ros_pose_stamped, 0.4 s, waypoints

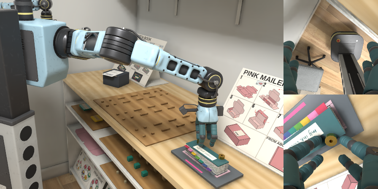R 94 -717 67, 3 -7 -100, 93 37 0, 27, tips 19 -22 131, 19 22 131, -19 22 131, -19 -21 131. L 416 222 237, 0 0 -100, 0 -100 0, 112, tips 19 66 131, 19 -66 131, -19 -66 131, -19 66 131. Base. Camera -737 -813 538, 86 35 -36, 39 -92 4
right_pose: {position: {x: 0.0941, y: -0.7168, z: 0.0673}, orientation: {x: 0.563, y: 0.826, z: -0.019, w: 0.031}}
right_gripper: {position: 0.0273}
right_thumb: {thumb_x: 0.0188, thumb_y: -0.0217, thumb_z: 0.1314}
right_index: {index_x: 0.0186, index_y: 0.0217, index_z: 0.1312}
right_middle: {middle_x: -0.0186, middle_y: 0.0215, middle_z: 0.1310}
right_ring: {ring_x: -0.0186, ring_y: -0.0213, ring_z: 0.1308}
left_pose: {position: {x: 0.4155, y: 0.2219, z: 0.2371}, orientation: {x: -1.000, y: 0.000, z: 0.001, w: 0.000}}
left_gripper: {position: 0.1117}
left_thumb: {thumb_x: 0.0186, thumb_y: 0.0661, thumb_z: 0.1310}
left_index: {index_x: 0.0186, index_y: -0.0661, index_z: 0.1310}
left_middle: {middle_x: -0.0186, middle_y: -0.0661, middle_z: 0.1310}
left_ring: {ring_x: -0.0186, ring_y: 0.0661, ring_z: 0.1310}
base: {forward: 0.0000, left: 0.0000, turn_left: 0.000}

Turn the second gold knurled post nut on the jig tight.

right_pose: {position: {x: 0.1054, y: -0.7012, z: 0.0662}, orientation: {x: 0.023, y: 0.999, z: 0.001, w: 0.039}}
right_gripper: {position: 0.0268}
right_thumb: {thumb_x: 0.0188, thumb_y: -0.0218, thumb_z: 0.1314}
right_index: {index_x: 0.0186, index_y: 0.0225, index_z: 0.1312}
right_middle: {middle_x: -0.0186, middle_y: 0.0219, middle_z: 0.1309}
right_ring: {ring_x: -0.0186, ring_y: -0.0213, ring_z: 0.1307}
left_pose: {position: {x: 0.4153, y: 0.2217, z: 0.2373}, orientation: {x: -1.000, y: 0.000, z: 0.001, w: 0.000}}
base: {forward: -0.0004, left: 0.0000, turn_left: 0.000}
